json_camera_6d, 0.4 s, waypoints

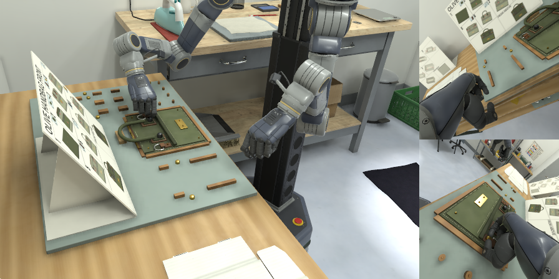R -200 -76 1234, -4 84 55, 50 49 -71, 2, tips 18 34 106, 18 57 108, 7 45 63, -10 43 56, -22 42 51. L 129 44 975, -5 84 55, 87 -23 43, 11, tips 18 -29 106, 17 -66 108, 6 -44 74, -9 -40 66, -21 -39 59. Base. Camera 640, 4 -84 -55
{"right": {"position": [-0.200, -0.076, 1.234], "rotation": [0.867, -0.242, 0.436, 0.497, 0.492, -0.715], "gripper": 0.002, "thumb": [0.018, 0.034, 0.106], "index": [0.018, 0.057, 0.108], "middle": [0.007, 0.045, 0.063], "ring": [-0.010, 0.043, 0.056], "little": [-0.022, 0.042, 0.051]}, "left": {"position": [0.129, 0.044, 0.975], "rotation": [-0.483, -0.496, 0.721, 0.875, -0.231, 0.426], "gripper": 0.011, "thumb": [0.018, -0.029, 0.106], "index": [0.017, -0.066, 0.108], "middle": [0.006, -0.044, 0.074], "ring": [-0.009, -0.040, 0.066], "little": [-0.021, -0.039, 0.059]}, "base": [0.000, 0.000, 0.000]}

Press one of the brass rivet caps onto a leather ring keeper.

{"right": {"position": [-0.200, -0.074, 1.234], "rotation": [0.868, -0.244, 0.432, 0.495, 0.498, -0.712], "gripper": 0.001, "thumb": [0.019, 0.047, 0.099], "index": [0.021, 0.044, 0.100], "middle": [0.007, 0.044, 0.063], "ring": [-0.010, 0.042, 0.056], "little": [-0.021, 0.041, 0.052]}, "left": {"position": [0.129, 0.044, 0.975], "rotation": [-0.483, -0.496, 0.722, 0.875, -0.232, 0.426], "gripper": 0.011, "thumb": [0.017, -0.029, 0.106], "index": [0.017, -0.065, 0.109], "middle": [0.006, -0.044, 0.074], "ring": [-0.009, -0.040, 0.066], "little": [-0.021, -0.039, 0.059]}, "base": [0.000, 0.000, 0.000]}
